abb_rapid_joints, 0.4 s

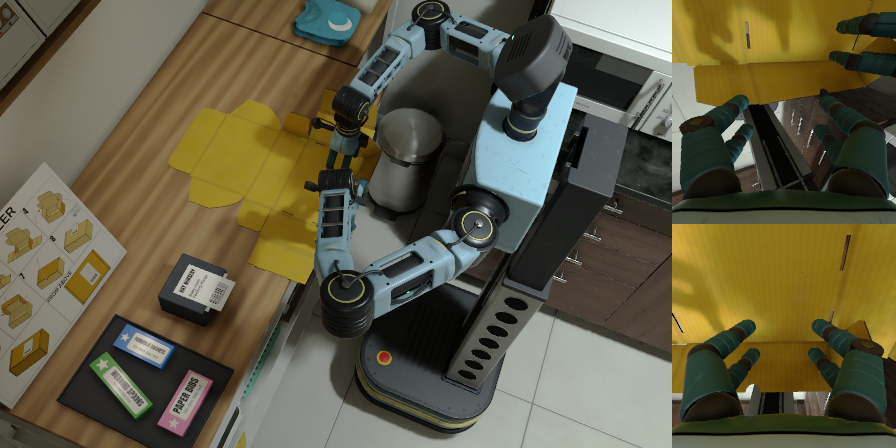R joints 76 28 -92 105 -104 86 -14, 410 -51 62, -1 0 -100, 2 -100 0, 58, tips 19 -37 131, 19 37 131, -19 37 131, -19 -37 131. L joints 98 61 -111 132 -82 56 -21, 336 100 121, -7 -42 -91, 7 -91 41, 73, tips 18 44 131, 19 -45 131, -19 -44 131, -19 44 131. Torso joints 740. Base. Camera 132 992 1520, 13 -51 -85, -92 -38 8
T_ROB_R: MoveAbsJ [76.0,28.2,-91.6,105.0,-103.8,85.6,-13.5], vmax, fine, tool0;
T_ROB_R: g_MoveTo 57.7;
T_ROB_R: Set_thumb [18.6,-37.0,130.8];
T_ROB_R: Set_index [18.6,36.9,130.9];
T_ROB_R: Set_middle [-18.6,36.8,131.4];
T_ROB_R: Set_ring [-18.6,-36.8,131.1];
T_ROB_L: MoveAbsJ [98.5,61.0,-110.9,132.3,-82.2,55.6,-21.2], vmax, fine, tool0;
T_ROB_L: g_MoveTo 72.8;
T_ROB_L: Set_thumb [18.5,44.4,131.1];
T_ROB_L: Set_index [18.6,-44.5,131.2];
T_ROB_L: Set_middle [-18.6,-44.2,131.2];
T_ROB_L: Set_ring [-18.6,44.4,131.1];
Set_torso [739.8];
Set_base [0.0,0.0,0.0];

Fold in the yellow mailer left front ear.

T_ROB_R: MoveAbsJ [71.5,27.1,-95.1,100.7,-109.1,80.1,-15.1], vmax, fine, tool0;
T_ROB_R: g_MoveTo 57.9;
T_ROB_R: Set_thumb [18.6,-36.5,130.6];
T_ROB_R: Set_index [18.6,37.1,131.2];
T_ROB_R: Set_middle [-18.6,37.3,131.1];
T_ROB_R: Set_ring [-18.6,-36.3,131.0];
T_ROB_L: MoveAbsJ [86.4,85.4,-114.8,136.6,-68.9,41.3,-57.7], vmax, fine, tool0;
T_ROB_L: Set_thumb [18.5,44.2,131.4];
T_ROB_L: Set_index [18.6,-45.1,131.2];
T_ROB_L: Set_middle [-18.6,-44.5,131.2];
T_ROB_L: Set_ring [-18.6,44.7,131.1];
Set_base [-0.1,0.2,0.0];
